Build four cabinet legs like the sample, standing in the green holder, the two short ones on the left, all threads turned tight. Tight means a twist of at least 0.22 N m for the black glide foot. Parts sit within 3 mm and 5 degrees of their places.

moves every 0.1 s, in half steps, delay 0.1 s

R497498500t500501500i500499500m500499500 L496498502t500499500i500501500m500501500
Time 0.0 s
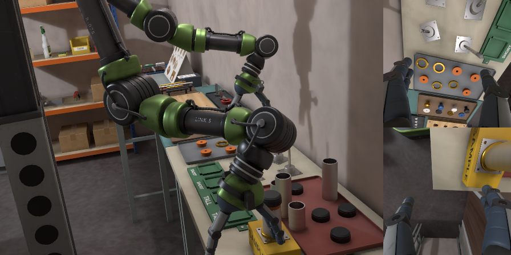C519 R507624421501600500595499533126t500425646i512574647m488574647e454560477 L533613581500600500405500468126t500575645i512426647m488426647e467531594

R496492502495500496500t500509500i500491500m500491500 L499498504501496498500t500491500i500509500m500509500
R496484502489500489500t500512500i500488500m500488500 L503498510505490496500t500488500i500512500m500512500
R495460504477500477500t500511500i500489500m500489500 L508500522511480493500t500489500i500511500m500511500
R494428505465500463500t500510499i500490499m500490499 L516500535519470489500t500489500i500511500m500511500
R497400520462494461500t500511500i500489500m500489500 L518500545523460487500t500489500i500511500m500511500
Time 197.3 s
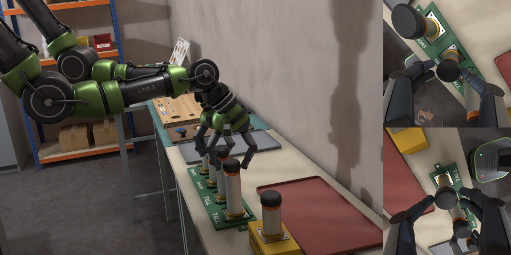C519 R508611488493600500400493503048t500467645i512531646m488532646e412550463 L499623536487599506588514454048t500533646i512469646m488468647e407549554

R500498500502480497500 L498498499500480497500
hold
R497498500
hold
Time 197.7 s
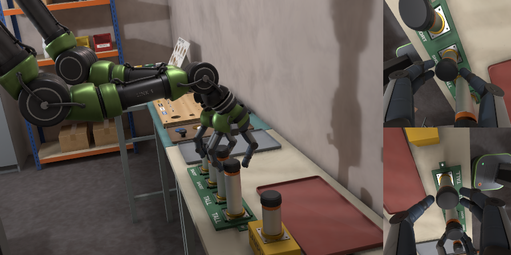C519 R509610488495600499401495489048t500467645i512531646m488532646e411551462 L499623535488599504594513467048t500533646i512469646m488468647e405550553

Rt500502500i500499500m500499500 Lt500498500i500501500m500502500
R497498500500502500500t500505500i500496500m500495500 L498498499500502500500t500495500i500505500m500505500
R497498500500504500500 L498498499500504500500t500495500m500505500
R499498502500512500500t500505500i500496500m500495500 L498498499500512500500t500495500i500505500m500505500
R498498499500524500500t500504500i500496500m500496500 L497498500500524500500t500498500i500501500m500501500
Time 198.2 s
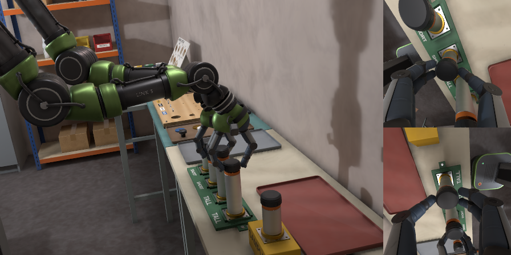C519 R509610488495600500401495490040t500471645i512528646m488528646e411551462 L499623535488599504593513466040t500529646i512472646m488472647e405550553

R498498499500556500500t500507498i500496499m500496499 L497500500502556501500t500491497i500507498m500506498
R497500498498596499500t500515495i500490497m500489497 L496500499502594501500t500483494i500513496m500512496
R498498499498628499500t500520493i500486496m500485496 L496500499500626500500t500483494m500512496
R498498499497644498500t500517494i500488496m500486496 L496498499498644499500t500484495i500513497m500513497
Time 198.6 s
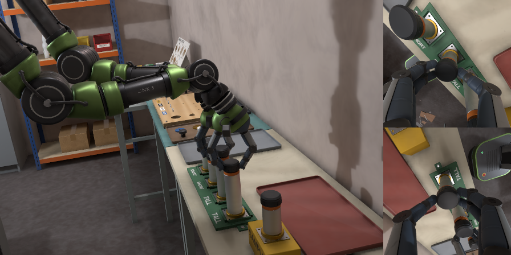C519 R509611488495600502403494523035t500474645i512526646m488526646e412550463 L499623535489599509577514438036t500526645i512473646m488474646e407549554

R498496499497650498500t500516495i500487497m500486496 L496498499497652500500
R498496499497654498500 L496498499497654500500m500512497
R498496499497654498500t500515496i500488497 L496498499497654500500t500485496
R498496499496654499500m500487497 L496498499497652500500t500486496
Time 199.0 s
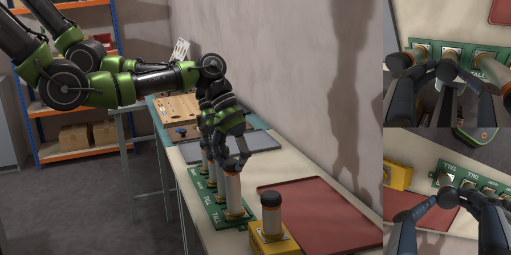C519 R509611488498600505450494586034t500474644i512526646m488526646e419545469 L499623535499599514508514401035t500526645i512473646m488474646e413546554

R497496498497654500500 L494498501499652502500
R497496498497652500500t500514496i500489497m500488497 L494498501500652503500
R495496496499652502500 L493498502500654503500i500512497m500511497
R494496498499652502500 L495498504500654503500
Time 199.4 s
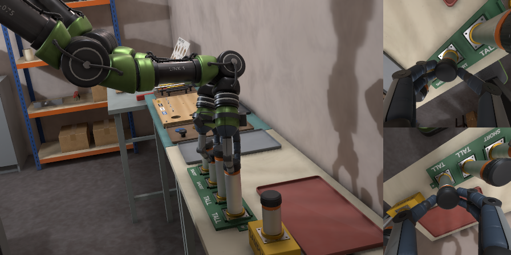C519 R509611488503600505530494595035t500474645i512526646m488526646e432535473 L499623536510599510432514428035t500526645i512473646m488474646e422539553

R494496498500654503500 L495498504500654503500t500487496
R493496499500654503500i500490498 L496498502502654501500
R493496499500654503500 L496498502502654501500t500486496
R493496499502654501500 L498498503503654500500
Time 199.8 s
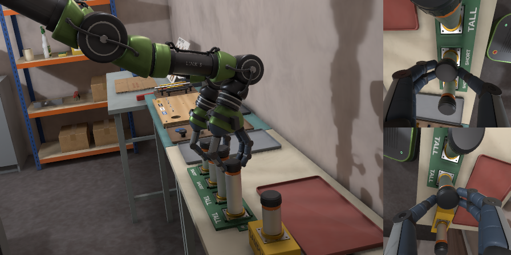C519 R509611488506600502591494542035t500474645i512526646m488526646e443523472 L499623536514599498401514502035t500527645i512474646m488475646e429532550

R493496499502654501500t500513496 L498498503504654501500
R493498499502652501500 L498498503503654500500
R494498501502652501500 L498498503503654500500
R496498502503652500500 L498498503503654500500
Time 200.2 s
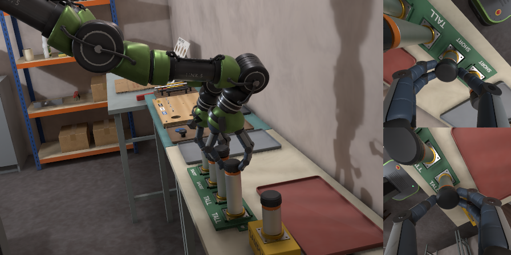C519 R509611488505600497592494461035t500474645i512526646m488526646e442527466 L499623536508599488435514574035t500527645i512474646m488475646e427533547

R496498502501654498500 L499498502504654498500
R496498502501654498500 L499500502502654497500
R497498500501654498500 L500500500502654497500
R499498502502654497500 L500500500501654496500
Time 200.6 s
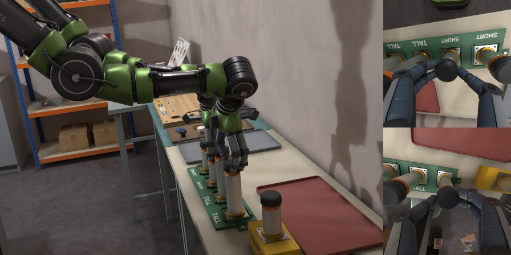C519 R509611488501600494532494406035t500474645i512526646m488526646e431539461 L499623536497599486511514598035t500527645i512474646m488475646e419541546

R499498502502654497500 L501500498501654496500
R499498502501654496500 L501500498500654497500
R498498499501652496500 L501500498500652497500
R500498500499650494500 L500500497500648497500
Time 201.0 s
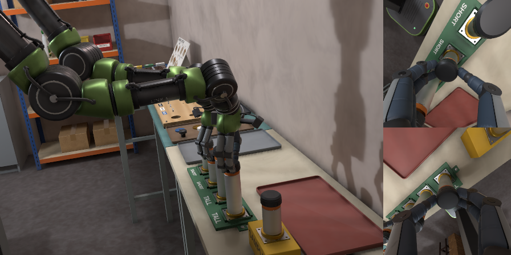C519 R509611488496600495451494413035t500474645i512526646m488526646e418547459 L499623536487599492581515557035t500527645i512474646m488475646e410547549

R500498500499620494500 L501498498499620494500
R502498501499576494500 L500498500499576494500
hold
hold
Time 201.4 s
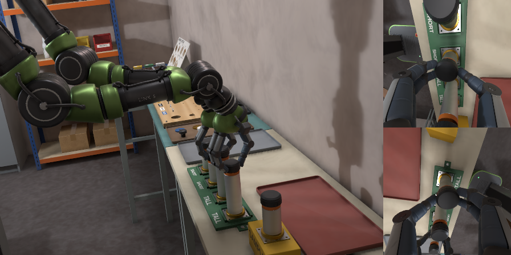C519 R509611488495600498410495457035t500474645i512526646m488526646e412551460 L499623536487599501599513500035t500527645i512474646m488475646e406550552

hold
hold
R497498500500498500500t500509498i500493498m500492498 L497498500500498500500t500490497i500509498m500508498
R497498500500488500500t500503500i500498500m500498500 L497498500500490500500t500497500i500503500m500502500
R496498499500452500500t500499500i500501500m500501500 L496498502499452502500t500501500i500499500m500499500
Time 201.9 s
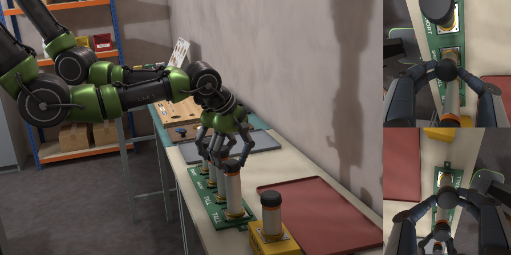C519 R509611488496600498409495459035t500474645i512526646m488526646e411551461 L500623536487599501599513498036t500527645i512474646m488475646e405550552

R494498501500408500500t500498500i500502500m500502500 L496498502499410502500t500502500i500498500m500498500
R496498499502374501500t500497500i500504500m500504500 L496498502500372500500t500503500i500496500m500497500
R497498500502354501500 L498498503501354498500m500496500
R499496502504348501500t500498500 L499498504502346497500t500501500m500497500
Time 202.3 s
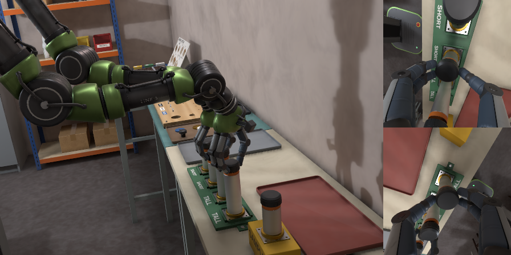C519 R508611488496600496431494428041t500470645i512528646m488528646e414550459 L499623536486599495593515534041t500530645i512472646m488473646e407549551

R499496502504344501500t500499499 L499496504502346497500
R499496502504344501500 L498496503503344500500t500500499
R496494502504344501500 L498496503503344500500
R496494502503344502500i500501500m500501500 L496496502502344501500
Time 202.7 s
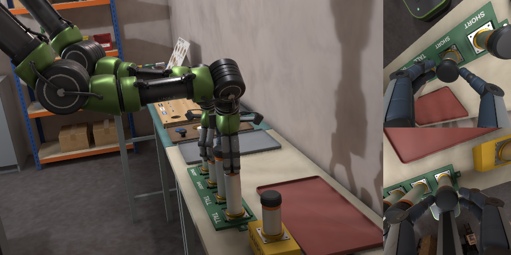C519 R509611488500600494507494400045t500468645i512530646m488530646e425543459 L499624536495599487537514592045t500532645i512470646m488470646e413545548

R496494502503344502500t500500501 L496496502502344501500
R494494501500344503500i500501500m500501500 L494496501502346501500
R494494501500344503500t500499501i500501500m500501500 L494496501502346501500
R493494499500346503500 L493496499500346503500
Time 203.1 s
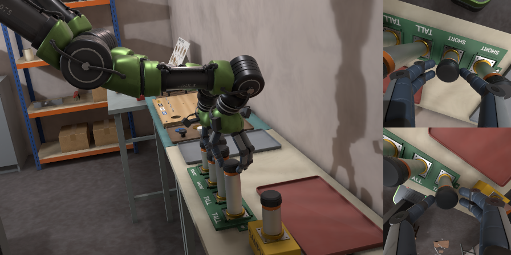C519 R509611488505600497579494440046t500468645i512531646m488531646e438532463 L499624536506599488455514588045t500532644i512470646m488470646e424537546

R493494499500346503500 L493496499500344503500t500499501
R494494498499344502500 L493496499499344502500
R494494498499344502500 L493496499499344502500
R494494498497344500500 L493496499499344502500
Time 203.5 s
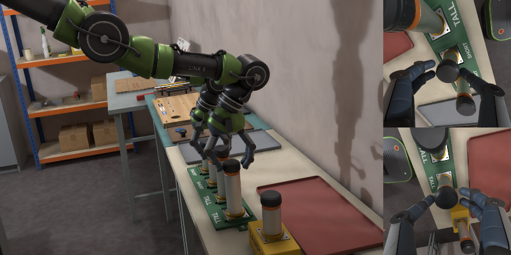C519 R509611488505600502598494519047t500467645i512531646m488531646e445522470 L499624535513599497404514524045t500532645i512470646m488470646e430531548

R494496498497344500500i500501500 L496496499499344502500
R496498499497344500500 L494496498499344502500
R497498498498344499500 L497496498500344500500m500499500
R498498499498344499500 L497498498499346502500t500501500i500499500
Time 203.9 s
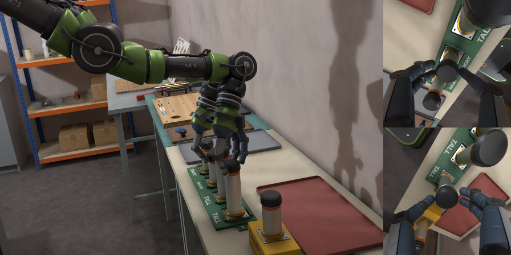C519 R509611488502600505550494586047t500467645i512532646m488531646e437530473 L499623535511599508419514444045t500531645i512470646m488470646e426535552

R498498496498344499500 L498498499498346499500
R500498497498344499500 L498498499498346499500m500499500
R500498497500344497500 L498498499498344499500t500501500
R498498499500344497500 L498498499498344499500i500499500
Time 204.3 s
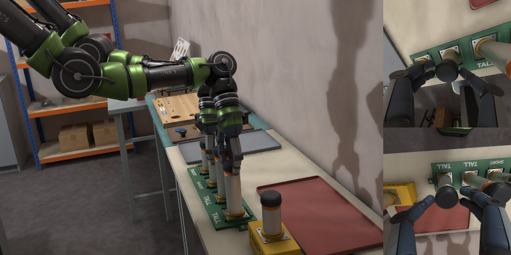C519 R509611488497600506468494595047t500467645i512532646m488531646e424541471 L499623536501599514488514402046t500532645i512469646m488469646e417543554

R498498499501344496500 L500498500498344499500
R500498500501346496500 L500498500500348497500m500499500
R500498500502352497500 L500498500500352497500
R503498500502388497500 L501498498499388494500
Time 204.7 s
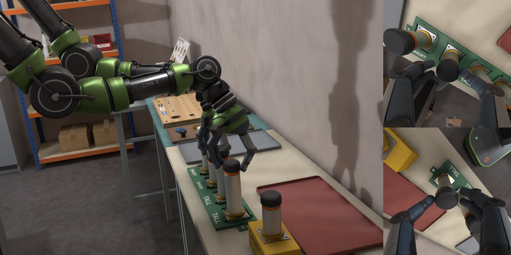C519 R508611488494600502408493538047t500467645i512532646m488531646e414549465 L499623536490599510566515426047t500533645i512468646m488469646e409548554

R503496500504432495500 L502498497498432496500
hold
hold
hold
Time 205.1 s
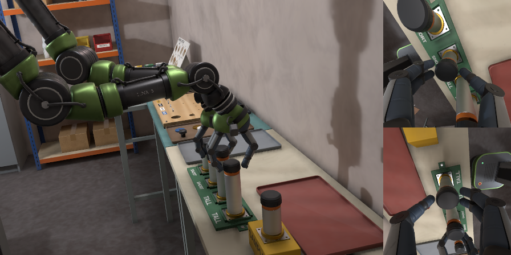C519 R509611488495600500401495490047t500467645i512532646m488531646e411551462 L500623536488599504593513466048t500533645i512468646m488468646e406550553

R497500500500500500500
hold
hold
R497498500500502500500t500505500i500496500m500495500 L496498499502502501500t500495500i500505500m500504500
R497498500500506500500 L496498499502506501500
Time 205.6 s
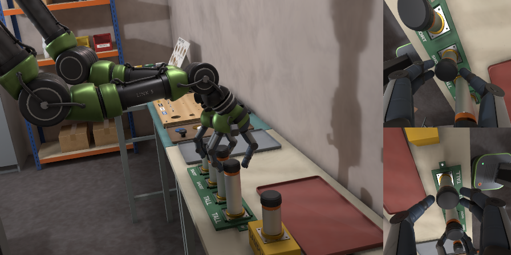C519 R509611488495600500401495489047t500467645i512532646m488531646e411551462 L500623535488599504594513467048t500533645i512468646m488468646e406550553

R497498500500516500500t500505500i500496500 L497498500500516500500m500504500
R498498499498530499500t500504500i500496500m500496500 L497498500500530500500t500496500i500504500m500504500
R498498499498568499500t500501500i500501500m500499500 L496500499500568500500t500496499i500503500m500502500
R497500498498604499500t500508498i500495499m500494499 L494500498500604500500t500486496i500510498m500509498
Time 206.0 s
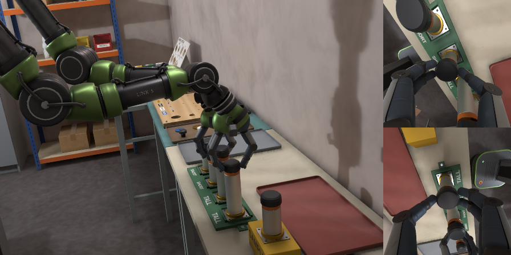C519 R509611488495600500400495496039t500472646i512528646m488528647e411551462 L499623535488599505591513461039t500529645i512472646m488472646e406550553

R498498499498634499500t500516495i500490498m500488497 L494500498500634500500t500478492i500516495m500516495
R498498499498646499500t500517494i500487497m500487496 L496498499498646499500
R498498499497652498500t500517495i500487497m500486497 L496498499497652500500t500481494m500515496
R498496499497654498500i500487497 L496498499497654500500t500482494i500514496m500514496
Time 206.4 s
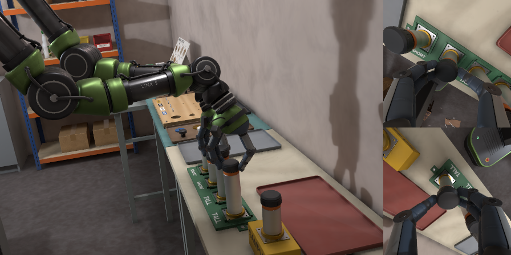C519 R508611488495600503417494555035t500474645i512527646m488526646e415548466 L499624535493599513551515415035t500526644i512474646m488474646e410548554

R497496500497654498500t500515496m500487497 L496498499497654500500t500483495m500513497
R496496499498654499500t500514496i500489497m500488497 L494498501497652500500t500484495
R497496498497652500500t500513496i500490498m500489497 L494498501499652502500i500513497m500512497
R497496498497652500500m500490497 L494496501499652502500t500484496
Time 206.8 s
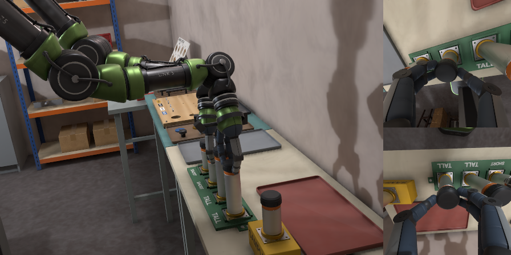C519 R509611488500600506485494599035t500474645i512526646m488526647e426540471 L499624535505599513471514405035t500526644i512474646m488474646e418542554

R497496498499652502500t500512497i500491498m500491497 L496498502500654503500
R494496498499652502500 L496498502500654503500t500485496
R493496499499654502500t500511497m500491498 L495498504500654503500i500512497
R493496499500654503500 L495498504502652501500t500485496i500511497m500511498
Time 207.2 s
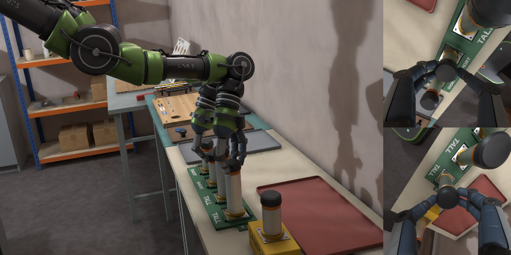C519 R509611488504600504563494578035t500474645i512526646m488526646e439528473 L499624536513599505410514458035t500526645i512474646m488474646e427534551

R493496499502654501500 L498496503502652501500t500486496m500510498
R494496501502654501500 L498498503503654500500
R493498499502654501500 L498498503503654500500
R493498502503654500500 L498498503503654500500
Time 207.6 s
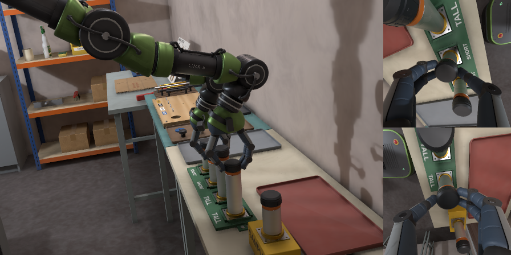C519 R509611488506600499600494506035t500474645i512526646m488526646e445522469 L499624536512599493408514538035t500526645i512474646m488474646e429532548

R494498501503654500500 L499498502503654500500
R496498502504654498500 L499498502503654500500
R498498503504654498500 L502498501502654497500
R498498503502654497500 L502498501502654497500
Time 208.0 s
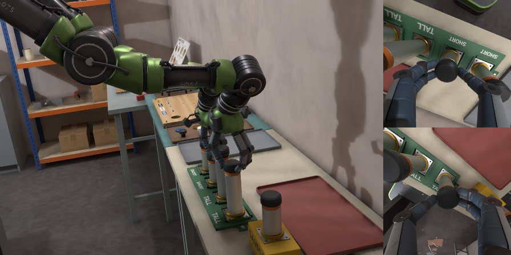C519 R509611488503600495571494430035t500474645i512526646m488526647e436533463 L499624536503599486466514593035t500526645i512474646m488474646e423537546

R498498503502654497500 L502498501502654497500
R499498502502654497500 L501498498501654496500
R499498502502654497500 L501498498501654496500t500487497
R499500502501654496500 L501498498500654497500
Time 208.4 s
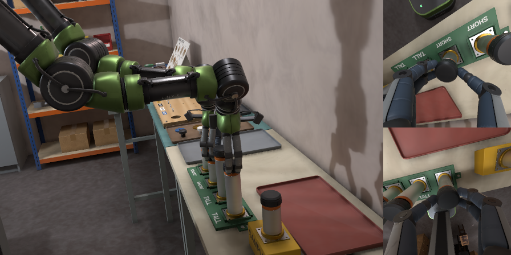C519 R509611488499600494496494400035t500474645i512526646m488526647e423544459 L499624536492599488546514587035t500526645i512474646m488474646e413545548

R499500502501652496500 L501500498500652497500
R502500501499646494500 L501500498498644496500
R502498501501608493500 L501500498499608494500i500510498m500509498
Lt500487497
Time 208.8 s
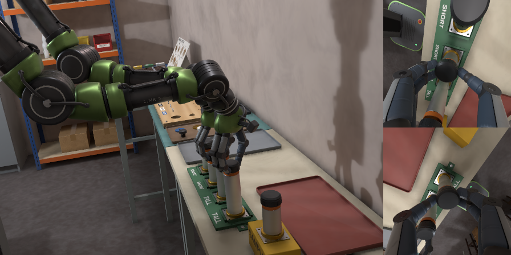C519 R508611488494600497424493436035t500474645i512526646m488526647e414550460 L499624536485599497596515525036t500527645i512474646m488474646e407549551

R502498501501526496500 L500498500498528496500
Rt500510498i500493499m500492498 Lt500488497i500509497
Rt500508498i500494499m500493498
Lt500489497m500508498
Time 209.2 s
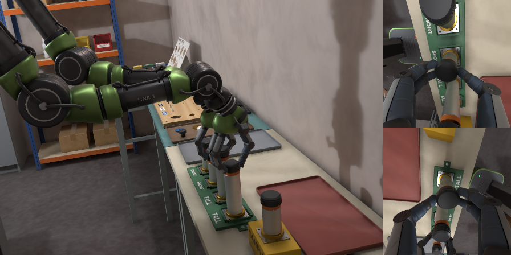C519 R509611488495600499409495459035t500474645i512527646m488526647e411551460 L499624536487599501599513498036t500527645i512474647m488474646e405550552

Rt500508498m500494498
hold
Rt500506499i500495499m500495499 Lt500491498i500507499m500506499
Rt500502500i500498500m500498500 L497498500500498500500t500496499i500503499m500502499
R497498500500492500500t500499500i500501500m500501500 L497498500500492500500t500501500i500499500m500499500
R494498501500456500500t500498500i500502500m500502500 L497498500500456500500t500502500i500498500m500498500
